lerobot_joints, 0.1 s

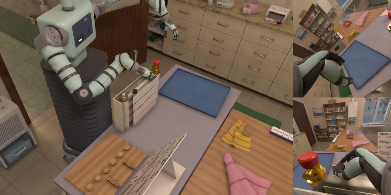R joints 44 28 -54 111 32 -87 145, 495 13 1097, 34 66 -67, 89 -46 0, 10, tips 12 24 104, 14 56 105, 5 37 52. L joints 71 87 -71 110 91 -58 53, 494 329 1175, 1 0 -100, -98 17 -1, 50, tips 13 -9 105, 20 -71 106, 6 -71 106. Torso joints 405. Base. Camera 821 -1034 1968, -23 68 -69, 93 36 4
{"right_j1.pos": 44.5, "right_j2.pos": 28.4, "right_j3.pos": -53.9, "right_j4.pos": 111.0, "right_j5.pos": 31.6, "right_j6.pos": -86.6, "right_j7.pos": 145.0, "right_grip.pos": 12, "right_thumb_x.pos": 11.9, "right_thumb_y.pos": 24.0, "right_thumb_z.pos": 103.9, "right_index_x.pos": 14.0, "right_index_y.pos": 55.8, "right_index_z.pos": 105.4, "right_middle_x.pos": 5.3, "right_middle_y.pos": 37.5, "right_middle_z.pos": 52.3, "left_j1.pos": 70.9, "left_j2.pos": 87.5, "left_j3.pos": -70.9, "left_j4.pos": 109.8, "left_j5.pos": 91.4, "left_j6.pos": -58.4, "left_j7.pos": 52.7, "left_grip.pos": 61, "left_thumb_x.pos": 12.8, "left_thumb_y.pos": -8.5, "left_thumb_z.pos": 104.6, "left_index_x.pos": 19.9, "left_index_y.pos": -70.8, "left_index_z.pos": 105.6, "left_middle_x.pos": 5.5, "left_middle_y.pos": -70.5, "left_middle_z.pos": 105.5, "t1.pos": 405.1, "forward.pos": 0.0, "left.pos": 0.0, "turn_left.pos": 0.0}

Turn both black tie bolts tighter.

{"right_j1.pos": 44.4, "right_j2.pos": 28.3, "right_j3.pos": -53.9, "right_j4.pos": 111.2, "right_j5.pos": 31.5, "right_j6.pos": -86.9, "right_j7.pos": 145.3, "right_grip.pos": 0, "right_thumb_x.pos": 12.5, "right_thumb_y.pos": 26.5, "right_thumb_z.pos": 103.4, "right_index_x.pos": 14.0, "right_index_y.pos": 53.3, "right_index_z.pos": 104.9, "right_middle_x.pos": 5.3, "right_middle_y.pos": 37.5, "right_middle_z.pos": 52.2, "left_j1.pos": 70.9, "left_j2.pos": 87.5, "left_j3.pos": -70.9, "left_j4.pos": 109.9, "left_j5.pos": 91.4, "left_j6.pos": -58.4, "left_j7.pos": 52.8, "left_grip.pos": 62, "left_thumb_x.pos": 12.8, "left_thumb_y.pos": -8.3, "left_thumb_z.pos": 104.6, "left_index_x.pos": 19.9, "left_index_y.pos": -71.0, "left_index_z.pos": 105.6, "left_middle_x.pos": 5.5, "left_middle_y.pos": -70.7, "left_middle_z.pos": 105.5, "t1.pos": 405.2, "forward.pos": 0.0, "left.pos": 0.1, "turn_left.pos": 0.0}
